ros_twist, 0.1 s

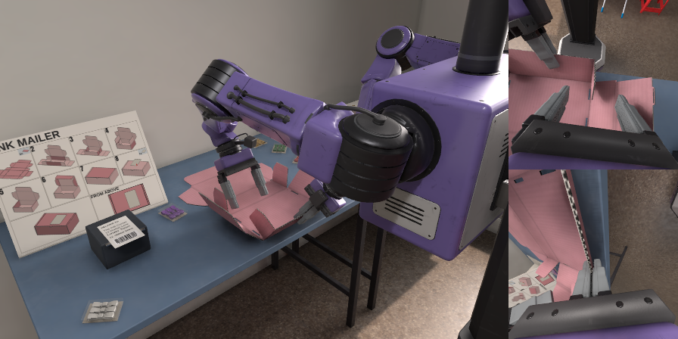R 403 13 42, 52 35 -78, -83 -2 -56, 7. L 492 121 111, -54 0 -84, 6 100 -4, 85. Base. Camera -206 669 650, 69 -56 -46, -64 -76 -3

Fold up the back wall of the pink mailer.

right_twist: {linear: {x: 0.000, y: 0.000, z: 0.000}, angular: {x: 0.00, y: 0.00, z: 0.00}}
right_gripper: {position: 0.000}
left_twist: {linear: {x: 0.019, y: 0.001, z: 0.005}, angular: {x: -0.02, y: -0.08, z: -0.12}}
left_gripper: {position: 0.085}
cmd_vel: {linear: {x: 0.000, y: 0.000}, angular: {z: 0.00}}
